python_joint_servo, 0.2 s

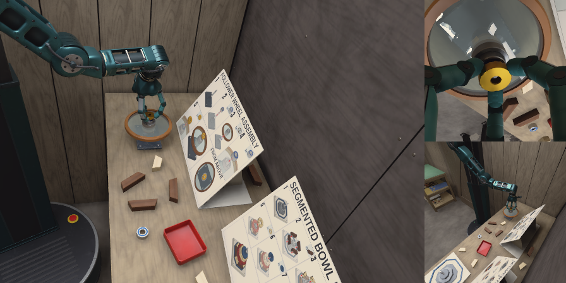R joints -88 34 52 28 -90 82, 74 477 114, 21 2 -98, 97 9 21, 29, tips 0 -23 152, 20 11 152, -19 11 151. Torso joints 837. Base. Camera 868 11 876, -52 53 -67, 58 80 18
arm.servo_j([-1.541, 0.588, 0.916, 0.482, -1.566, 1.427])
arm.gripper.move(0.029)
arm.move_thumb(0.000, -0.023, 0.152)
arm.move_index(0.020, 0.011, 0.152)
arm.move_middle(-0.019, 0.011, 0.151)
torso.move(0.837)
base.move(0.000, 0.000, 0.000)

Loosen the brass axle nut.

arm.servo_j([-1.548, 0.630, 0.841, 0.400, -1.748, 0.971])
arm.gripper.move(0.014)
arm.move_thumb(0.000, -0.004, 0.143)
arm.move_index(-0.003, -0.001, 0.139)
arm.move_middle(0.002, -0.001, 0.140)
